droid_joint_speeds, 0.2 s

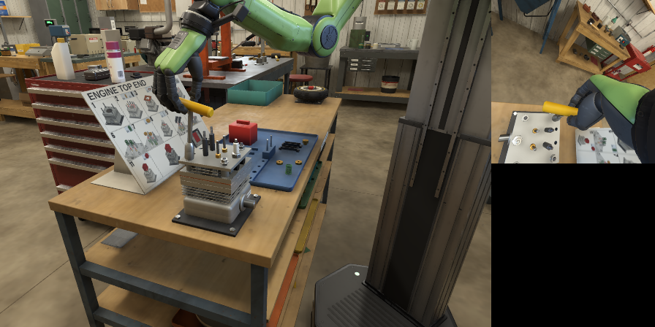R joints 36 0 78 -86 -10, 639 -165 1091, -15 -11 -98, 98 13 -16, 12, tips 12 33 124, 21 59 124, 4 62 126, -12 68 122. Torso joints 923. Base. Camera 866 413 1240, -49 -77 -42, -84 54 -1

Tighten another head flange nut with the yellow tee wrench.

[-0.02, 0.00, 0.00, 0.03, 0.02, 1.00, 0.006, 0.001, 0.000, 0.000, -0.006, -0.001, 0.000, 0.000, 0.000, 0.000, 0.000, 0.000, 0.000, 0.000, 0.000, 0.00]
